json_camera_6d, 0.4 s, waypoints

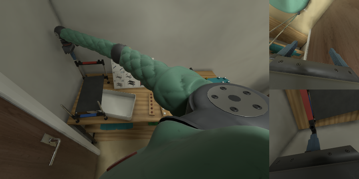R -520 -271 902, -1 64 77, 10 76 -64, 0. L -297 756 613, -26 24 94, -90 30 -32, 110. Base. Head -38 50. Camera 1653, 1 -64 -77
{"right": {"position": [-0.520, -0.271, 0.902], "rotation": [0.995, -0.075, 0.070, 0.102, 0.762, -0.639], "gripper": 0.000}, "left": {"position": [-0.297, 0.756, 0.613], "rotation": [0.361, 0.923, -0.133, -0.897, 0.304, -0.322], "gripper": 0.110}, "base": [0.000, 0.000, 0.000], "head": [-0.667, 0.870]}

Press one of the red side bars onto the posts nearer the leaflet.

{"right": {"position": [-0.525, -0.252, 0.925], "rotation": [0.995, -0.075, 0.068, 0.101, 0.762, -0.639], "gripper": 0.000}, "left": {"position": [-0.296, 0.755, 0.612], "rotation": [0.360, 0.923, -0.133, -0.897, 0.303, -0.323], "gripper": 0.110}, "base": [0.000, 0.000, 0.001], "head": [-0.664, 0.869]}
